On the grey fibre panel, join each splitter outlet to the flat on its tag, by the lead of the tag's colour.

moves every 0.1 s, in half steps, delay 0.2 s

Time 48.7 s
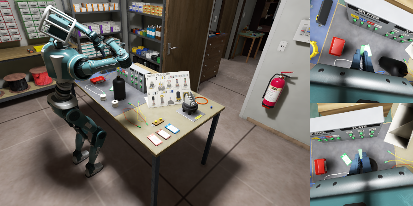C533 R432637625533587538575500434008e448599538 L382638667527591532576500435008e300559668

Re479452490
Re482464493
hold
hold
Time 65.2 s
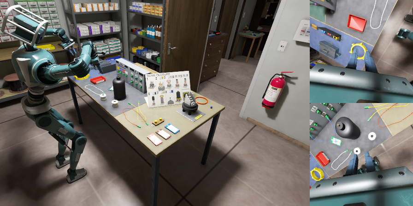C533 R397637576524594523533515407020e393595490 L309637673525594522438533429020e221592675

L534532479493504502500
L549546471490506502500
L569564459487510502500
L583576452485512503500e599486516
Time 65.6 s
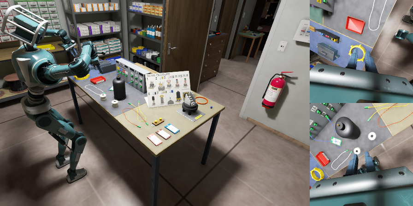C533 R397637576524594523533515407020e393595489 L312641671524595520436531429020e225590676

L591584446482512503500e612494514
L592586444482512503500e617508510
L593588443483512501500e618526506
L593586443482512500500e615538501
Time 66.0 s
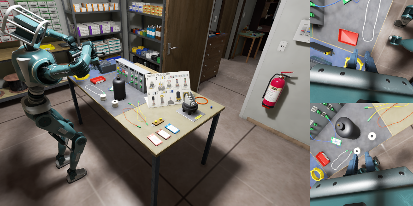C533 R397637576525594523533515407020e393595490 L328656662523597508430522432020e245588679

L595586444482512500500e612550495
L595586444482512500500e607558489
L595588444482512500500e603568480
L594586446482512500500
